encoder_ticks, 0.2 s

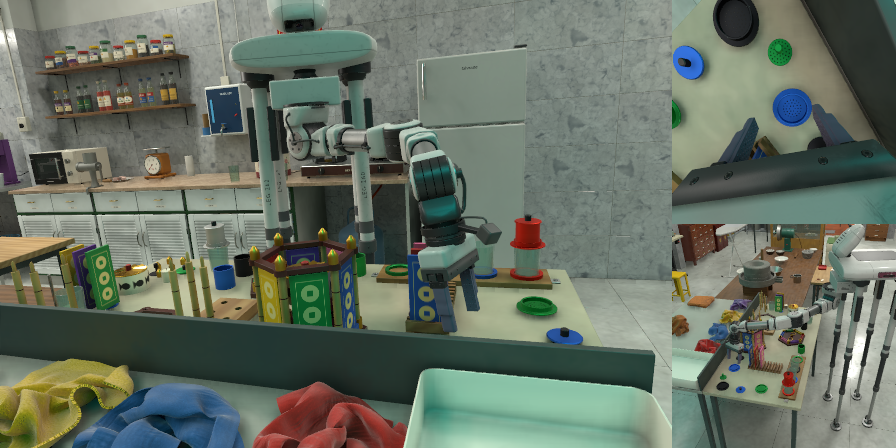R joints -46 90 99 54 95 78 121, 900 262 86, 12 16 -98, 77 -64 -1, 76. Torso joints 645. Base. Camera 1581 83 416, -97 -2 -24, 0 100 -8
1520,3077,3169,2660,3125,2932,3423,76,645,0,0,2048

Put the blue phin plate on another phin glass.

1545,3046,3184,2628,3142,2898,3420,76,645,0,0,2048
